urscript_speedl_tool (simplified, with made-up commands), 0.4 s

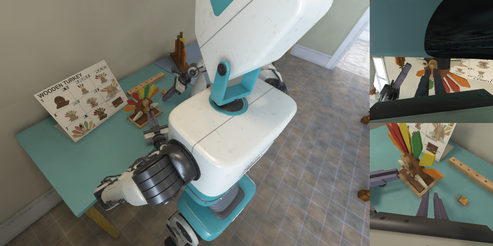R -68 744 837, -60 80 -1, 3 4 100, 15. L -136 745 700, -35 -1 93, -93 8 -35, 13. Base. Camera 820, 6 75 66, 100 -7 0

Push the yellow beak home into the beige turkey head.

right: speedl(in_tool([0.029, 0.222, -0.015, -0.52, -0.58, 0.69]), a=5)
right: rq_move(181)
left: speedl(in_tool([-0.010, 0.047, -0.040, 1.01, 0.44, 0.24]), a=5)
left: rq_move(255)
set_base([0.000, 0.000, 0.000])
